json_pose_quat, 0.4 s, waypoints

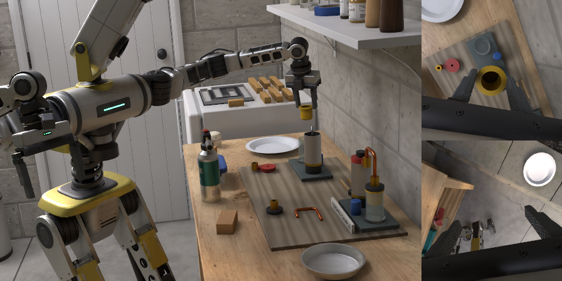R 339 -360 346, 22 -1 -97, -9 -100 -1, 110. L 285 694 260, -4 24 -97, 99 15 0, 50. Base. Camera 1368 -1006 772, -64 71 -29, 75 65 -8
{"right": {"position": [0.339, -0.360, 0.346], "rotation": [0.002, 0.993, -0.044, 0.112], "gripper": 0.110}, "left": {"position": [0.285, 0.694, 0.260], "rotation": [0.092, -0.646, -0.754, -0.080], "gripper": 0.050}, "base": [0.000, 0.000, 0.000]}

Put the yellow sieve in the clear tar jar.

{"left": {"position": [0.238, 0.746, 0.185], "rotation": [0.095, -0.620, -0.775, -0.076], "gripper": 0.041}}
